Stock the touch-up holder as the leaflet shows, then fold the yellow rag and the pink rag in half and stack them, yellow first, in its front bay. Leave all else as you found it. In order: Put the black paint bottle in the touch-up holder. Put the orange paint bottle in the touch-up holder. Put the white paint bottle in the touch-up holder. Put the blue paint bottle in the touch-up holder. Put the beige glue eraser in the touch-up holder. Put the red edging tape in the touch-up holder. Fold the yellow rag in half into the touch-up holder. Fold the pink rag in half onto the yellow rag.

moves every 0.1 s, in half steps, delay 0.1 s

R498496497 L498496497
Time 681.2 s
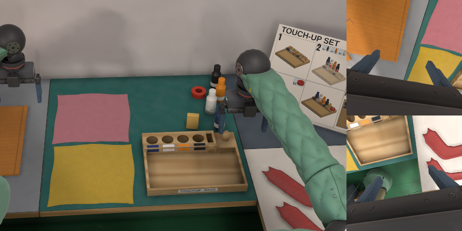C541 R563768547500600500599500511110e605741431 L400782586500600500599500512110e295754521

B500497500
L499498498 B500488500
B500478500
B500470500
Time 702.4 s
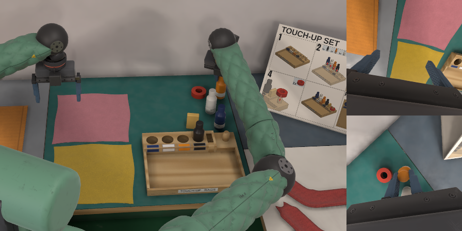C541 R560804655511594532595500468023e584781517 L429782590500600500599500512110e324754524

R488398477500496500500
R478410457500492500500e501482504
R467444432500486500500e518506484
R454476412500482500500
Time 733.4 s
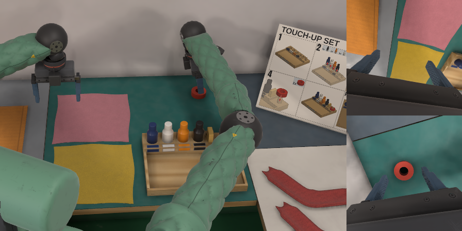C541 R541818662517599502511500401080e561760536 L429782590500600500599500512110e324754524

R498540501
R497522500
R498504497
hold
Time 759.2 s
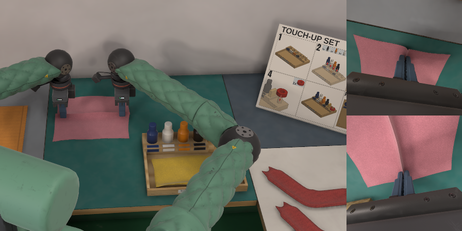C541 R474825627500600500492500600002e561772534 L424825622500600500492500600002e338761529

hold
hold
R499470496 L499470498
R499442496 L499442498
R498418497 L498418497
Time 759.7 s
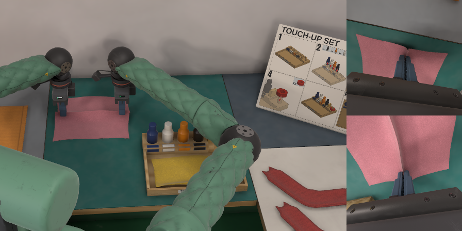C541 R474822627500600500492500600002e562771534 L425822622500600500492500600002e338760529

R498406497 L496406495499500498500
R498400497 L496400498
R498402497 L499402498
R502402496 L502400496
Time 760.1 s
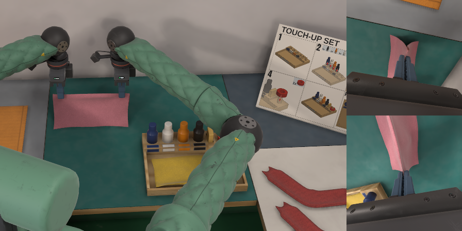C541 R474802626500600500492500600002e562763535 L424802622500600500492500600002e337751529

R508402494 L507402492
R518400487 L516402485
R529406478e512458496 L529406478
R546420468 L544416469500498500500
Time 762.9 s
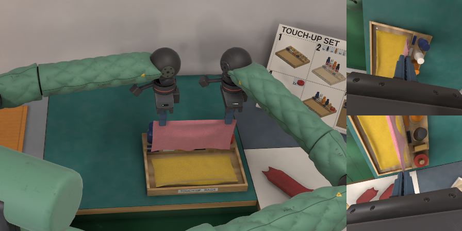C541 R558789580500600500489500599002e623749473 L508788574500600500489500599002e387740535

hold
hold
hold
hold
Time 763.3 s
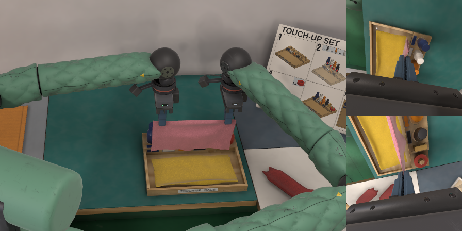C541 R558789580500600500489500599002e623749473 L508788574500600500489500599002e387740535

R499496498 L496496498
hold
hold
hold
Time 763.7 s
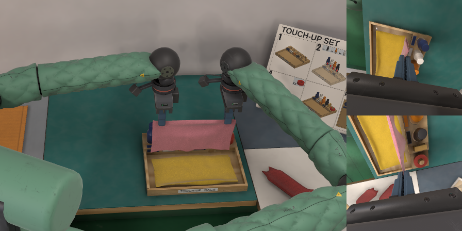C541 R558789580500600500489500599002e623749473 L508788574500600500489500599002e387740535

R499500498 L498502497
R499516498 L499520496500498500500
R499536496 L500538493502498499500
R500544487507500500500 L501546484508500501500
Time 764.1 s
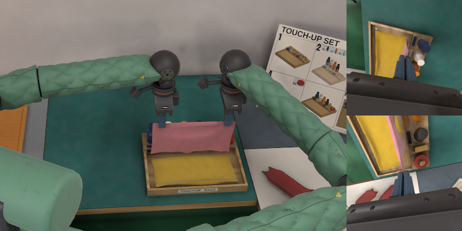C541 R557792580500600500489500599002e623749473 L508791574500600500489500599002e387741536

R500542477516500501500 L502544476516500501500
R502534463522498503500 L502536463522500503500
R503528458528500504500 L502530456527500502500
R505526456531500504500 L504528455528500504500
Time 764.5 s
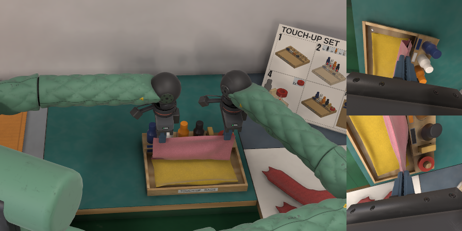C541 R558801574499599513489487599002e627751464 L509801568499599513489487598002e385743536

R503530458528500504500 L503530458528500504500
R503532458528500504500 L503532460528500504500
R504532462528500504500 L502532463527500502500
R504532465527500502500 L502532463525500504500
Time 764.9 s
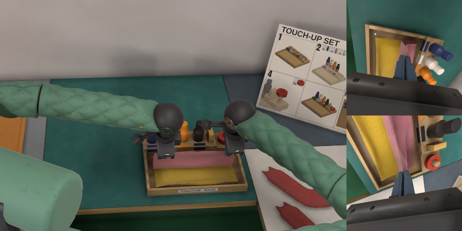C541 R559809566497594534490466593002e633751446 L509808560496594534489466593002e386740536

R502532466525500504500 L502530466525500504500
R503530468525500504500 L500530467524500502500
R503530468524500502500 L502532469522500503500
R502530469522500503500 L502532469522500503500
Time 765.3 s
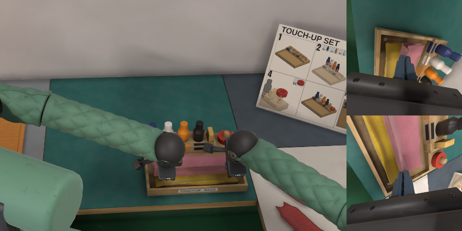C541 R560816559495586551491448585002e635749431 L510816552495586551490449585002e390739535

R502528473520500503500 L501526472521500502500
R500516483513500500500 L500514483514500502500
R498502494
hold
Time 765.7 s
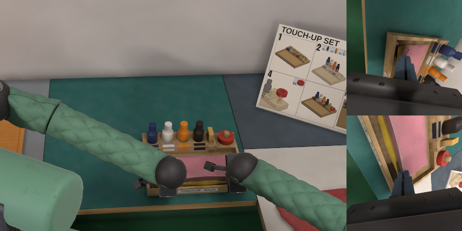C541 R560821554494579561491439578002e636748422 L511821548494579562491438578002e395739535

hold
L498498497
hold
R499496496 L499498496
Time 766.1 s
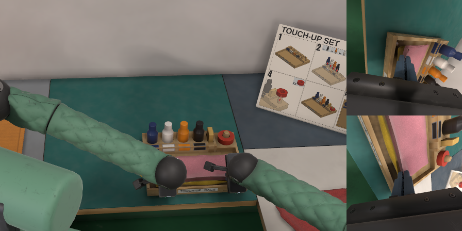C541 R560822554494579561491439579002e636748422 L511821548494579561491438578002e396739535

R501496494 L499498496500498500500
hold
L499496498
L499496498
hold
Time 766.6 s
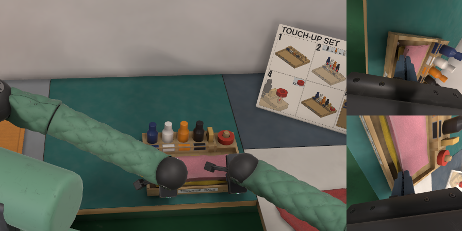C541 R561822554494579561491439579002e636747421 L511821548493579561491438578002e396740535

R498494501501500502514 L498494501500502500514
R496490508 L496490508
R497480502 L496480501
R499468486 L498468484
R502452473497498500512e500500477 L502452473497500500512
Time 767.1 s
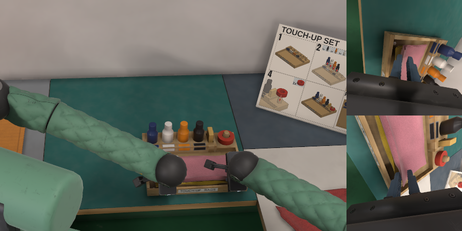C541 R560820555493579561492438578016e636748422 L511820549493579561491439579016e395738535

R501436472489498498500e501504484 L502436473489500498500
R500426480480500497519 L500426480479500498519
R499418488472500496500 L498418487472500496500
R498414491468500497519 L498416491469500496519
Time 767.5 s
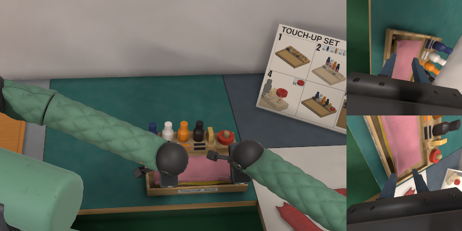C541 R561807550494583555491445583047e636747417 L511807544494584554491445583048e393733534

R498414491468500497500 L498416491468500497500
R499418488471500494514 L500420490470500497514
R500430490475500496500 L500430490476500498500
R500448493482500499500 L500448490483500498500
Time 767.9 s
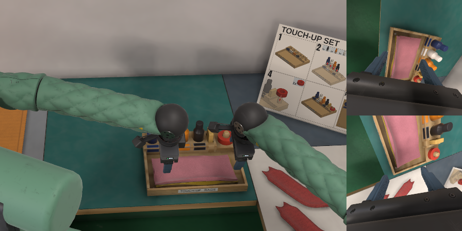C541 R561790548496594534489466593080e636747426 L511789542497594533490467594081e387731534

R498474497492500499500 L500476493
L498494497
hold
hold
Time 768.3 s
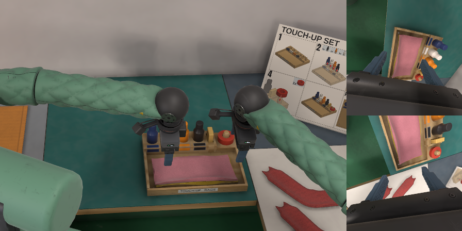C541 R562783547497596526489473596080e635748431 L512783541498597526490474596081e387730534

hold
hold
R496498498 L499496498
hold
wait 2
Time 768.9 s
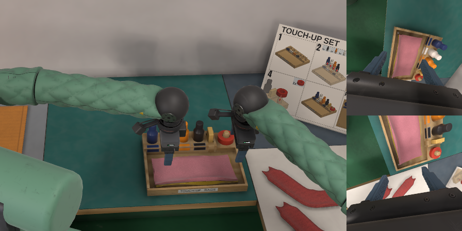C541 R561784547497596526489474596080e635748431 L511783541497597526490474596081e387730534

hold
hold
hold
hold
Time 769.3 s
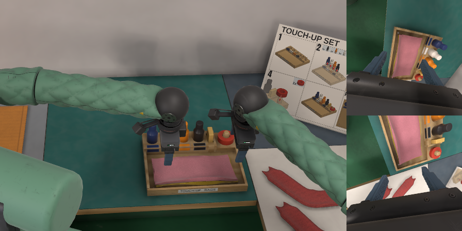C541 R561784547497596526489474596080e635748431 L512783541497597526490474596081e387730534

hold
hold
hold
hold
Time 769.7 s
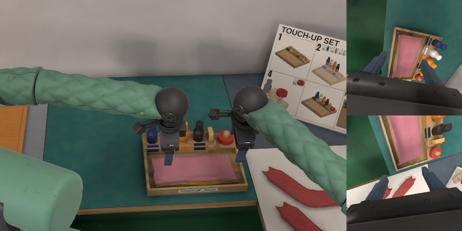C541 R561784547497596526489474596080e635748431 L512783541497597526490474596081e387730534

done
